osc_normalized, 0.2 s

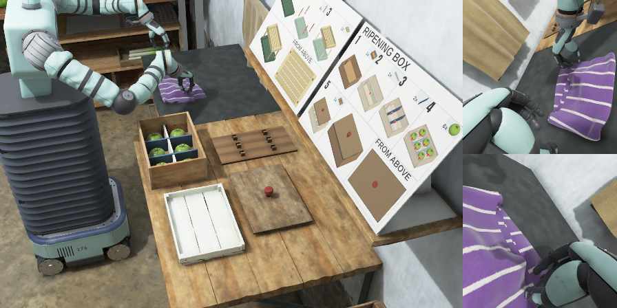R 564 -76 42, -1 0 -100, 94 35 -1, 10, tips 13 30 105, 18 63 105, 4 43 106. L 497 139 148, 0 0 -100, -82 57 0, 33, tips 11 -19 104, 18 -70 105, 3 -58 105. Base. Camera 244 -1848 1149, 22 75 -63, 96 -28 0

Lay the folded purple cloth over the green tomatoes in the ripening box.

[0.007, 0.006, -0.117, 0.000, 0.000, 0.000, 0.91, 0.000, 0.013, 0.000, 0.000, -0.019, 0.000, 0.000, 0.000, 0.000, 0.017, 0.072, 0.012, 0.000, 0.000, 0.000, 0.18, 0.000, 0.000, 0.000, 0.000, 0.006, 0.002, 0.000, 0.000, 0.000, 0.000, 0.000, 0.000]
